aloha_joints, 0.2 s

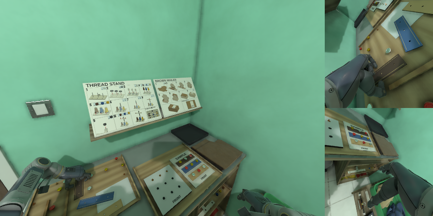R joints 93 15 -55 135 22 -102 -4, 345 -363 107, 5 -4 -100, 95 -31 6, 96, tips 15 -12 123, 21 106 124, 4 106 125, -13 107 122, -28 104 102. L joints 42 68 -45 24 79 -79 -95, 618 422 8, 11 6 -99, -47 88 0, 29, tips 16 -16 107, 16 -78 108, 6 -43 74, -10 -40 66, -22 -39 59. Torso joints 533. Base. Camera 126 -9 636, 94 -10 -34, -10 -99 0
[0.725, 1.187, -0.792, 0.410, 1.376, -1.370, -1.651, 0.30, 0.016, -0.016, 0.107, 0.016, -0.078, 0.108, 0.006, -0.043, 0.074, -0.010, -0.040, 0.066, -0.022, -0.039, 0.059, 1.620, 0.264, -0.965, 2.356, 0.385, -1.773, -0.065, 1.00, 0.015, -0.012, 0.123, 0.021, 0.106, 0.124, 0.004, 0.106, 0.125, -0.013, 0.107, 0.122, -0.028, 0.104, 0.102, 0.533, 0.000, 0.000, 0.000]

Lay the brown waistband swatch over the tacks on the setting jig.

[0.718, 1.183, -0.789, 0.396, 1.375, -1.362, -1.664, 0.23, 0.016, -0.021, 0.107, 0.016, -0.072, 0.108, 0.006, -0.043, 0.073, -0.010, -0.040, 0.066, -0.021, -0.039, 0.059, 1.619, 0.264, -0.965, 2.356, 0.385, -1.774, -0.064, 1.00, 0.015, -0.012, 0.123, 0.021, 0.106, 0.124, 0.004, 0.106, 0.125, -0.013, 0.107, 0.122, -0.028, 0.104, 0.102, 0.533, 0.000, 0.000, 0.000]
